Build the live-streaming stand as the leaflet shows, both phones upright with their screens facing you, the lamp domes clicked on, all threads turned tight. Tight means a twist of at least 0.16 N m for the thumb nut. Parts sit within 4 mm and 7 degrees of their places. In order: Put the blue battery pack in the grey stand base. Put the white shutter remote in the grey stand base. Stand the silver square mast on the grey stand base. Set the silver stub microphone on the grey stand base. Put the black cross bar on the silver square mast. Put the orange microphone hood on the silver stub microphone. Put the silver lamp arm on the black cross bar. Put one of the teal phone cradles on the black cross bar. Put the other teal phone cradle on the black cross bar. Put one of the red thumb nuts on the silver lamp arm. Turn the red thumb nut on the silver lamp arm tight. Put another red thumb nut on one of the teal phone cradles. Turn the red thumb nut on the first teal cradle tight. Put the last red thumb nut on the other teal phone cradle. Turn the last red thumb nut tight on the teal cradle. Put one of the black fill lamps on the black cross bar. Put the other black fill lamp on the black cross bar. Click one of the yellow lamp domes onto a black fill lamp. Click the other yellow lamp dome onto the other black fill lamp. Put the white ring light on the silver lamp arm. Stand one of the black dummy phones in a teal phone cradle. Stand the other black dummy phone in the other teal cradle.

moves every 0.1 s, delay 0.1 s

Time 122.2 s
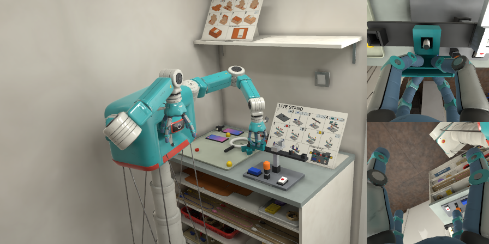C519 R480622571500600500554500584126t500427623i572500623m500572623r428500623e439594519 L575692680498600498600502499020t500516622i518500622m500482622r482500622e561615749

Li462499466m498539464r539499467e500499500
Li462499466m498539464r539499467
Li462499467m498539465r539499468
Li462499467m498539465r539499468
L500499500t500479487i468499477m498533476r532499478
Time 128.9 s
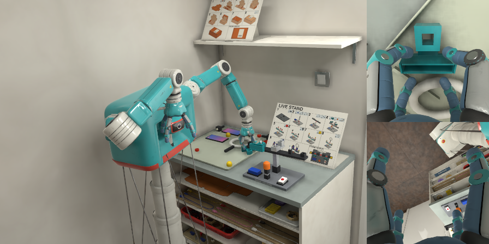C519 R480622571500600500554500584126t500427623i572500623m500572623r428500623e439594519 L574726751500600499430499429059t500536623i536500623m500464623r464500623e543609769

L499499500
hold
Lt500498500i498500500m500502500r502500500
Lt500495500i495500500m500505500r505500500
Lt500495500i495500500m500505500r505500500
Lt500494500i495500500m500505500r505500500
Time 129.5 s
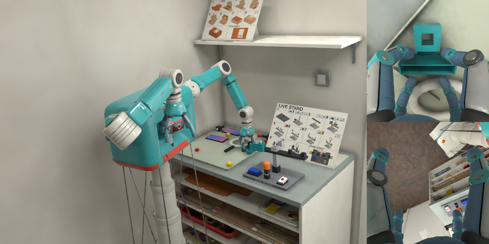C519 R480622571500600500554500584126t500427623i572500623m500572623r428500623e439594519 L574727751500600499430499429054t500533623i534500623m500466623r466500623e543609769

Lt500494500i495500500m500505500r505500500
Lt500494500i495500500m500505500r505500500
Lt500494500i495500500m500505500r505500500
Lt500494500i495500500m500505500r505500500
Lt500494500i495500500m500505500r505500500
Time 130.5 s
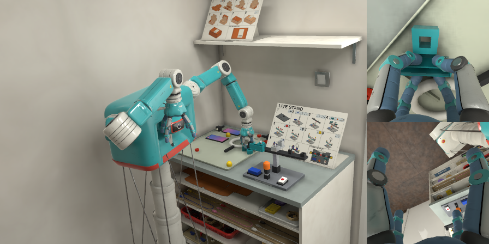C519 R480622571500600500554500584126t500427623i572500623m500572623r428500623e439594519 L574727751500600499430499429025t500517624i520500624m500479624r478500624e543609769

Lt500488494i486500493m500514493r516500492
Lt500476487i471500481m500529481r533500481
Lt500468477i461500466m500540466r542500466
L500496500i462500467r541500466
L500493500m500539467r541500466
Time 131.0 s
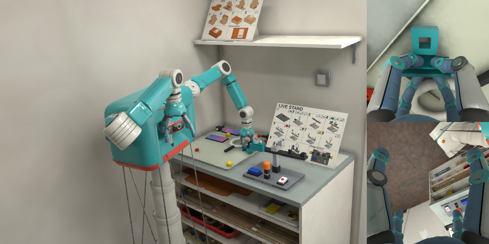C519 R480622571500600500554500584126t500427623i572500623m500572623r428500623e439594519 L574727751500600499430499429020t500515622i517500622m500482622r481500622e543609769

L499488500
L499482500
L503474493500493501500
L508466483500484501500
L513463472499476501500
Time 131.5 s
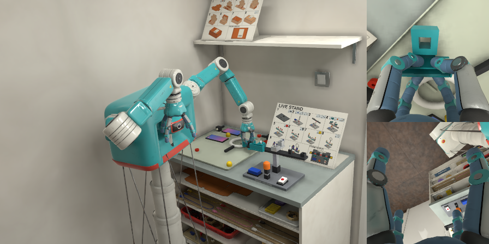C519 R480622571500600500554500584126t500427623i572500623m500572623r428500623e439594519 L575717749500600499436499424020t500515622i517500622m500482622r481500622e540605771

L516464464499471501500
L517466459499469501500
L518469457499469502500
L518471457499468502500
L518473457500468502500
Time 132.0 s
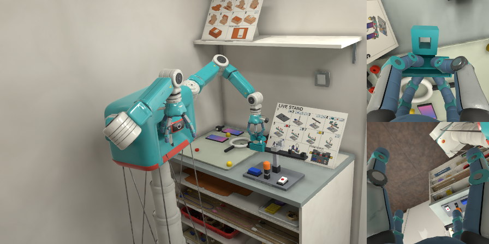C519 R480622571500600500554500584126t500427623i572500623m500572623r428500623e439594519 L584699728498600496485496401020t500515622i517500622m500482622r481500622e541601769

L517474456500467501500
L516475455500467501500
L516476454500468501500e523503476
L515478453500468501500e524504473
L514479451501467501500
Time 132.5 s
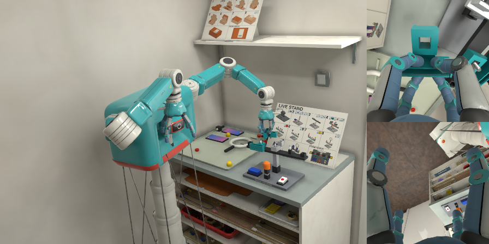C519 R480622571500600500554500584126t500427623i572500623m500572623r428500623e439594519 L594685704497600495544497410020t500515622i517500622m500482622r481500622e551604760

L512481451501467501500t500471478m499539466
L511483450501468500500
L509485449501468500500
L508486447501468500500
L506489445502469499500
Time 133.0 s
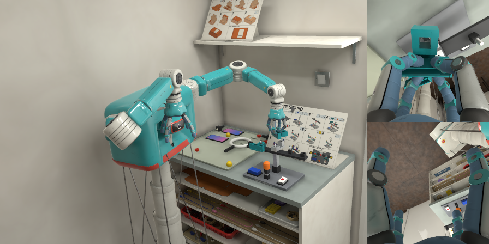C519 R480622571500600500554500584126t500427623i572500623m500572623r428500623e439594519 L601677676498600496587500451020t500515622i517500622m500482622r481500622e564607742

L504494446502472499500e514501452
L502498451501475499500
L501503462501481499500
L499509475501488499500
L499508487500494499500
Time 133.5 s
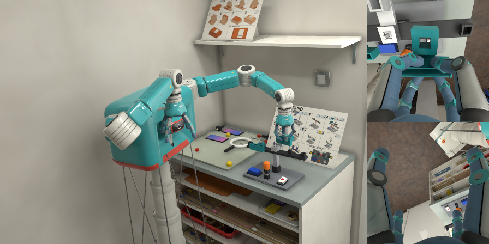C519 R480623571500600500554500584126t500427623i572500623m500572623r428500623e439594519 L603676651500600499600500494020t500515622i517500622m500482622r481500622e572609718

L499503496t500471479m499539466r541500467
L499499500m499539466
Lm499539466
L499498501500500500500m499539466
Lm499539466
Lm499540466
Lm499540465
L499498501m499540465
Lm498540465
Lm498540465
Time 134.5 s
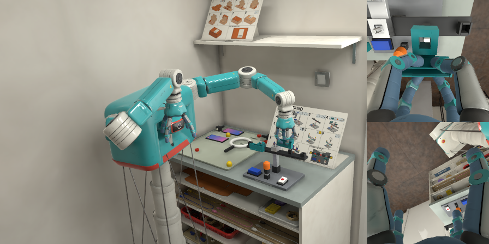C519 R480622571500600500554500584126t500427623i572500623m500572623r428500623e439594519 L603678649500600499600500497020t500515622i517500622m500482622r481500623e572611714

Lm498540465
L500499501499499500500m498540465
L501501502497498499500m498540465
L502503503496497499500m498540465
L502504503m498540465
L500506501m498540465
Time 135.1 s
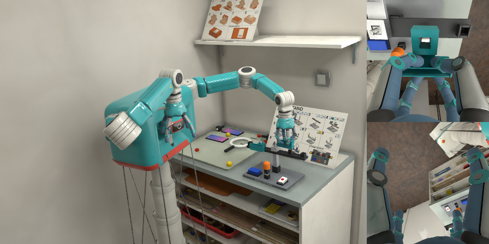C519 R480622571500600500554500584126t500427623i572500623m500572623r428500623e439594519 L604679649501600495600499500020t500515622i517500622m500482622r481500623e572611716

L499508500t499471479m498540465
L500509500t499471479m498540465
L500509501t499471479m498540465
L499507501t499471479m498540465
L499503500t499471479m498540465
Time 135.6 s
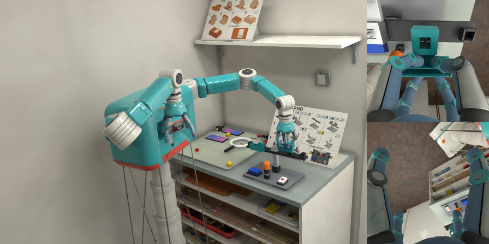C519 R480622571500600500554500584126t500427623i572500623m500572623r428500623e439594519 L604684649501600495600499500020t500515622i517500622m500482622r481500623e572614716

Lt499471479m498540465r541501466
Lt499471479m498540465
Lt499471479m498540465
Lt499471479m498540465
Lt499471479m498540465
L499499500500500499500m498540465
L499500500t499471480m498540465
L499501501t499471480i462501467m498540465r541501466
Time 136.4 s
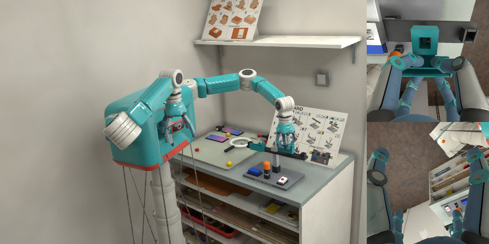C519 R480622571500600500554500584126t500427623i572500623m500572623r428500623e439594519 L604685649502600495600498500020t500515622i517500622m500482622r481500623e572614716

Lt499471480i462501467m498540465r541501466
L499500501t499471479i462501467m498540465r541501466
Lt499471479i462501467m498540465r541501466
L499499500t499471479i462501467m498540465r541501466
L500499500t499471479i462501467m498540465r541501466
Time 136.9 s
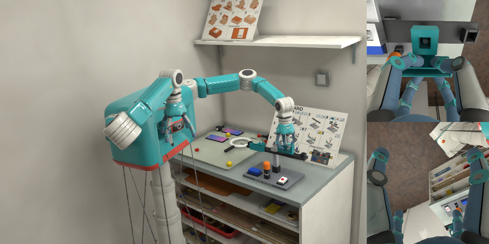C519 R480622571500600500554500584126t500427623i572500623m500572623r428500623e439594519 L604686649502600495600498500020t500515622i517500622m500482622r481500623e572615716

L500500501t499471479i462501467m498540465r541501466
L500502501t499471479i462501467m498540465r541501466
L499502500t499471480m498540465r541501466
Lt499471480m498540465r541501466
Lt499471480m498540465r541501466
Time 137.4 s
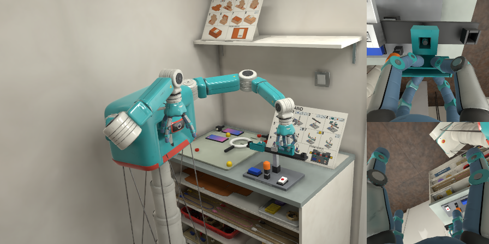C519 R480622571500600500554500584126t500427623i572500623m500572623r428500623e439594519 L604687649502600495600498500020t500515622i517500622m500482622r481500623e572615716

Lt499471480m498540465r541501466
Lt499471480m498540465r541501466
L499500501t499471480m498540465r541501466
L500503500t499471480m498540465r541501466
L500506500501499501500t499471480m498540465r541501466
L500507500t499471480i462501468m498540465r541501466
L500507501500500500500t499471480i462501468m498540465r541501466
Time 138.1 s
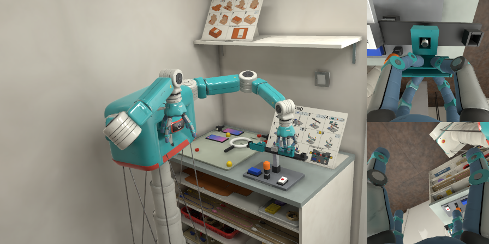C519 R480622571500600500554500584126t500427623i572500623m500572623r428500623e439594519 L604690649501600495600499501020t500515623i517500622m500482622r481500623e572616715

L500505501t499471480i462501468m498540465r541501466
L499503501t499471480i462501468m498540465r541501466
Lt499471480i462501468m498540465r541501466
Lt499471480i462501468m498540465r541501466
Lt499471480i462501468m498540465r541501466
Lt499471480i462501468m497540465r541501466
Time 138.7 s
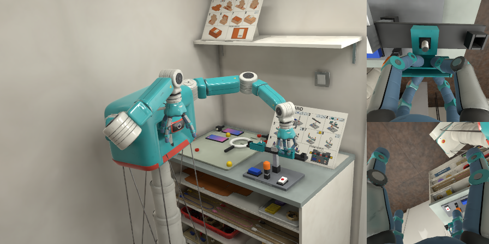C519 R480622571500600500554500584126t500427623i572500623m500572623r428500623e439594519 L604692649501600495600499501020t500515623i517500622m500482622r481500623e573618714

Lt499480488i472501482m498530480r530501481
Lt500495498i493500497m499508497r508500497
L499498500t500501500i501500500m500499500r499500500
Lt500502500i502500500m500498500r498500500
L499497501t500503500i503500500m500497500r497500500
Lt500506500i505500500m500495500r496500500
L500496500t500511499i510500500m500490500r492500499
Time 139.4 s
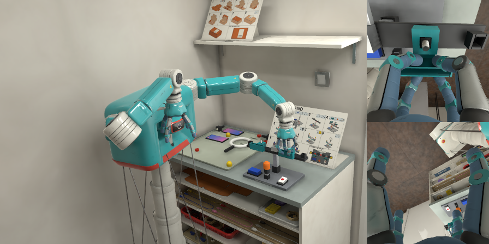C519 R480622571500600500554500584126t500427623i572500623m500572623r428500623e439594519 L604692649501600495600499501026t500518623i520500623m500479623r478500623e573618714

L500493500
L499491500t500505500i505500500m500496500r497500500
L499489501
L497486506499499501500m500501500
L491480520497496504500r501500500
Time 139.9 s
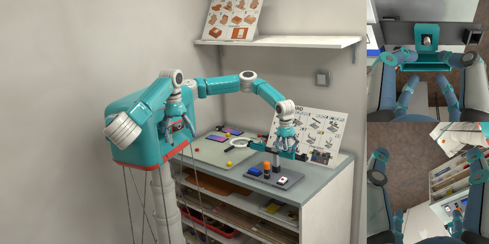C519 R480622571500600500554500584126t500427623i572500623m500572623r428500623e439594519 L604689649501600495600499501044t500529623i529500623m500471623r471500623e572616715

L484478535496492507500
L476483548495488510500
L471489553494485512500
L468495554494483512500
L466499553495481512500
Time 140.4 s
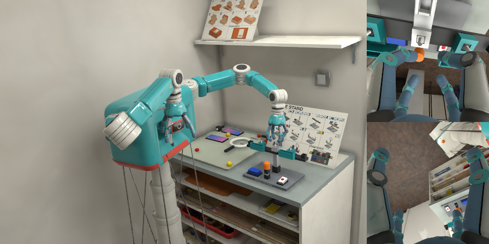C519 R480622571499600500554500584126t500427623i572500623m500572623r428500623e439594519 L594680668489598486598513517043t500528623i529500623m500472623r472500623e567610738

L465503552496480512500
L464505552497478511500
L463508551498477511500
L462510549499476510500
L461511548501475509500
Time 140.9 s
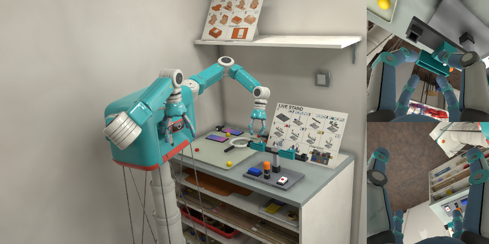C519 R480622571499600500554500584126t500427623i572500623m500572623r428500623e439594519 L574683696477593472578535551043t500528623i529500623m500472623r472500623e547603764

L460512547502474509500
L460514546503474508500e461480517
L460516546504473507500e463482513
L459516545505472506500
L458517544506473505500
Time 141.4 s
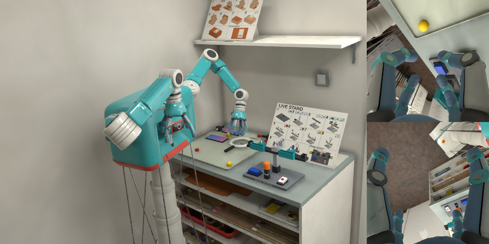C519 R480623571499600500554500584126t500427623i572500623m500572623r428500623e439594519 L553691720479591464538542583043t500528623i529500623m500472623r472500623e525591775

L458519543508473505500
L458520541509473504500
L458520540510473503500e491492499
L457521539511473502500
L457522537511474501500
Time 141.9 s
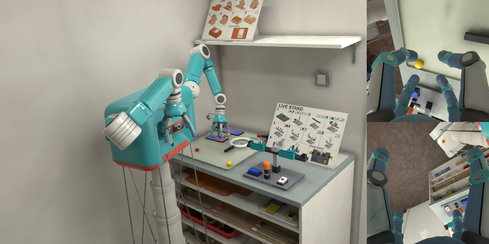C519 R480622571499600500554500584126t500427623i572500623m500572623r428500623e439594519 L530702743490594469487530595043t500528623i529500623m500472623r472500623e514583775

L458522535512475501500
L459524534513476500500
L459525532513478500500
L464526528512481499500
L470525522510485498500
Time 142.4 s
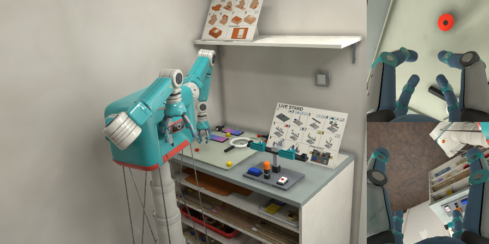C519 R480622571500600500554500584126t500427623i572500623m500572623r428500623e439594519 L507715761498599488444509582043t500528623i529500623m500472623r472500623e526592775

L479522514507490499500
L488517507504494500500e507528503
L496508503e501513502
Le499503501
hold
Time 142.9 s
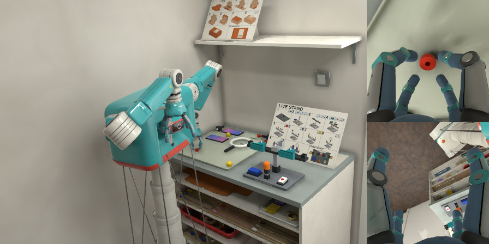C519 R480622571500600500554500584126t500427623i572500623m500572623r428500623e439594519 L497726768500600499430501571043t500528623i529500623m500472623r472500623e532609777

hold
L501501500r501500500
L500504500t500495499i493500499m500507498r508500498
L500507500t500498500i498500500m500502500r501500500
L500509500t500495498i493500498m500508498r508500497
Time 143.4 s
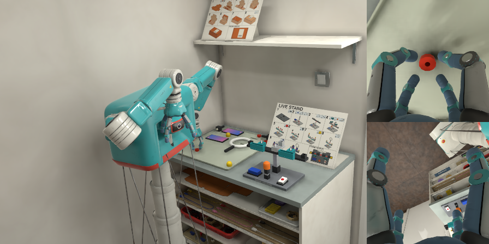C519 R480622571500600500554500584126t500427623i572500623m500572623r428500623e439594519 L497727768500600499430501572041t500527623i527500622m500473623r474500623e532610777

L500508500t500501501i502500501m500498501r498500501
L500505500i502500501r497500501
L499502500t500502501
hold
hold
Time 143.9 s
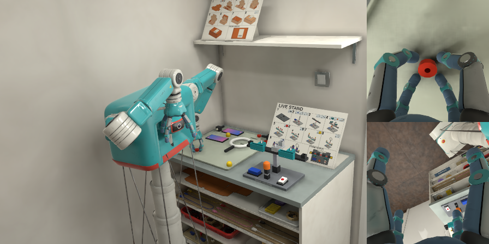C519 R480622571500600500554500584126t500427623i572500623m500572623r428500623e439594519 L497731768500600499430501572039t500526623i526500623m500474623r474500623e533615777

L500499500
hold
hold
L500499500
L501499499
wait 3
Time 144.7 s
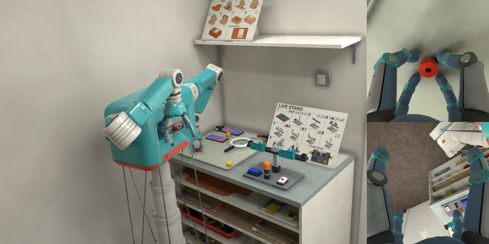C519 R480622571500600500554500584126t500427623i572500623m500572623r428500623e439594519 L497731768500600499430501572040t500526623i526500623m500473623r473500623e533615777

L499499501t500495500i495500500m500504500r505500500
L498499501
Lt500495500m500505500r505500500
Lt500495500i495500500m500505500r505500500
Lt500495500i495500500m500505500r505500500
Lt500495500i495500500m500505500r505500500
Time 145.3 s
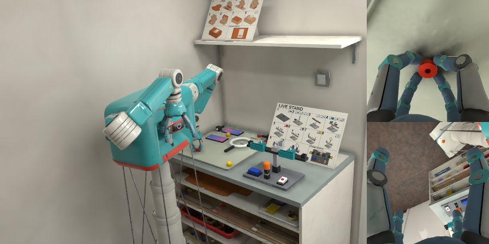C519 R480622571500600500554500584126t500427623i572500623m500572623r428500623e439594519 L497731768500600499430501572027t500520623i521500623m500479623r479500623e533615777

Lt500500499i495500500m500501500r501500500
Lt500495498i493500497m500507497r507500497
Lt500490495i486500493m500515493r515500493
Lt500486493i481500489m500520489r521500489
Lt500489494i485500491m500517491r517500491
Lt500492496i488500494m500514493r514500493
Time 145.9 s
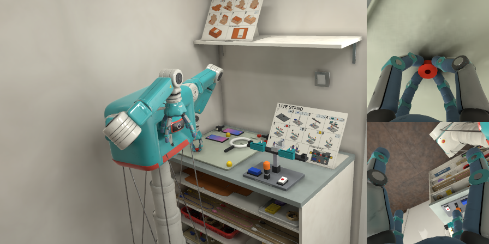C519 R480622571500600500554500584126t500427623i572500623m500572623r428500623e439594519 L497731768500600499430501572023t500517622i517500623m500481623r481500623e533615777

Lm500514494
hold
L499495501
L498491501
L498486501
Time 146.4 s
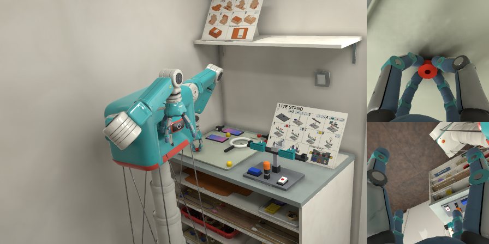C519 R480622571500600500554500584126t500427623i572500623m500572623r428500623e439594519 L497730768500600499430501572023t500517622i518500622m500481623r482500623e533614777

L501481499t500491496i487500494m500515493r515500493
L510473490497502500500i486500493m500516492r515500492
L521468480492504500500r516500492
L530468471489506501500
L537471465487508502500t500489495i484500492m500517491r517500491
